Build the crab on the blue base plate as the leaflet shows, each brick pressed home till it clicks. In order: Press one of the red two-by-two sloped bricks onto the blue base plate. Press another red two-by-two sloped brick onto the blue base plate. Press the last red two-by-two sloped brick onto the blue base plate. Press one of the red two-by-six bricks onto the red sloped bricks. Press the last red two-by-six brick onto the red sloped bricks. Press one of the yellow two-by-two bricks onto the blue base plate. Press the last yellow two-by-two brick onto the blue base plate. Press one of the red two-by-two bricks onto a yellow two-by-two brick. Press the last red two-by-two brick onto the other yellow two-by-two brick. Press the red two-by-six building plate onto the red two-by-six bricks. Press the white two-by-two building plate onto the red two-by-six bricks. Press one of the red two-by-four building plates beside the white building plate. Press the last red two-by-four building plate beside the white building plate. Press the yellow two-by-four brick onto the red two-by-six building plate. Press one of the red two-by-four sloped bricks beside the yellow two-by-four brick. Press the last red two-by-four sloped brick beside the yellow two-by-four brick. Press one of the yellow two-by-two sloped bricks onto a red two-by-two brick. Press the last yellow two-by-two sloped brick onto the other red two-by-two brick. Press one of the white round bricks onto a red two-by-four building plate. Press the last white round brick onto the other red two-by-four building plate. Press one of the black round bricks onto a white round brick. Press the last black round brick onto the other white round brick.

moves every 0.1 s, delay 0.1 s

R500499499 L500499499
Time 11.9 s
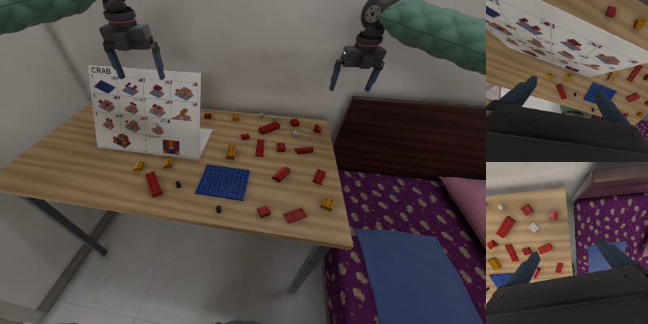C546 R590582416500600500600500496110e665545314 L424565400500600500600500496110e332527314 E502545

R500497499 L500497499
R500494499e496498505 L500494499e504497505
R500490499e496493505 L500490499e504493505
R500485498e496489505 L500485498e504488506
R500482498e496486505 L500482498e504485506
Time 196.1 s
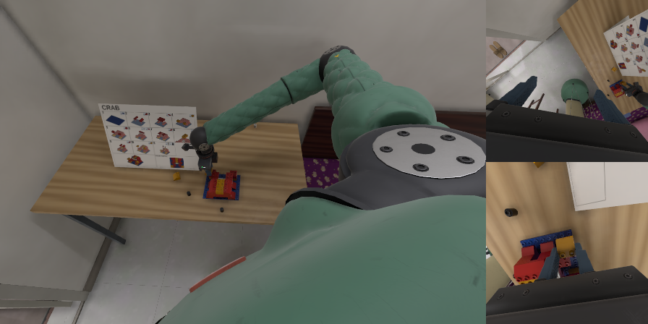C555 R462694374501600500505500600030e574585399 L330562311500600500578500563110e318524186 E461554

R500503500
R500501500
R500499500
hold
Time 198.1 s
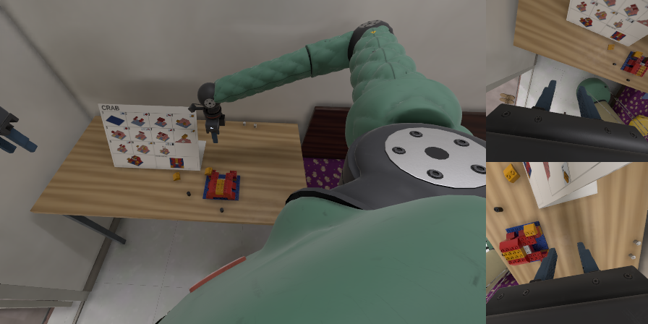C555 R471666403500600500505500600040e591567397 L361605332499600509600500502042e316540209 E461554

R516478549 L530541520503518499500e504523532
R516479550 L530541519503518499500e505524533
R516480551 L531542519504519499500e507526533
R516484549 L531543519504519499500e509528535
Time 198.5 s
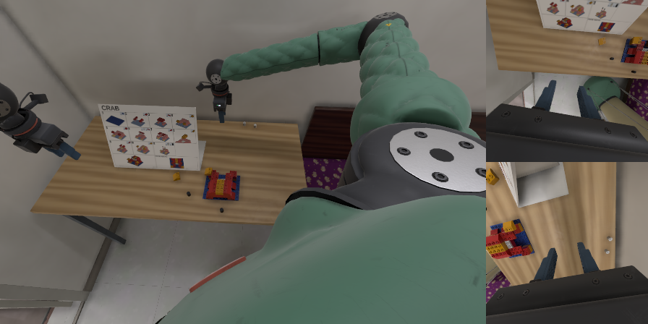C555 R478657424500600500505500600040e596562395 L373622341503599512597500476042e317548221 E461554

R514486545 L530541520503519499500
R511492533 L531542520503519498500
R506498520 L531542519503518498500
R503500508 L531543519503518498500e515528535
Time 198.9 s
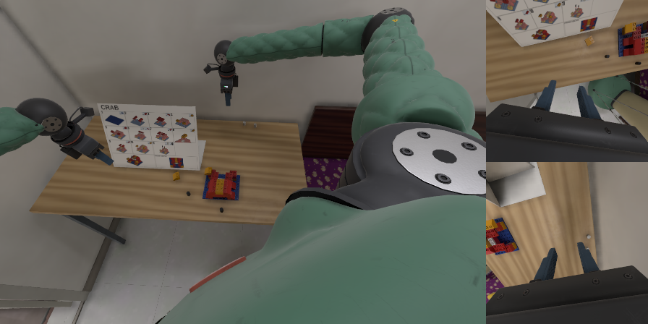C555 R484651442500600500505500600040e597560395 L386640350509599514587500450042e321558234 E461554

L531542519503518498500
L531541519503518498500
L531544518503519498500
L529542518503518498500e521530532
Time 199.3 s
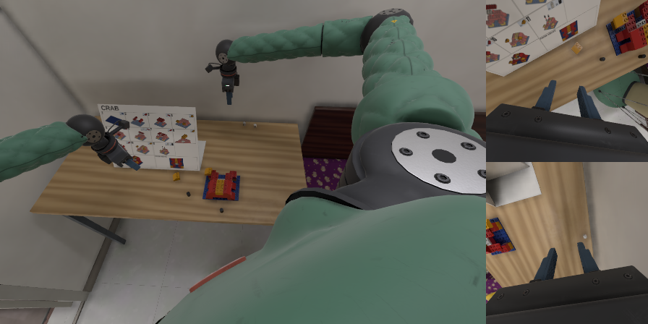C555 R484653444500600500505500600040e596561395 L400660358516598514570499429042e327570247 E461554

L530542517502517498500e524531533
L530542518502518497500e526531533
R500498499 L529543517502517497500
L527541516502516497500
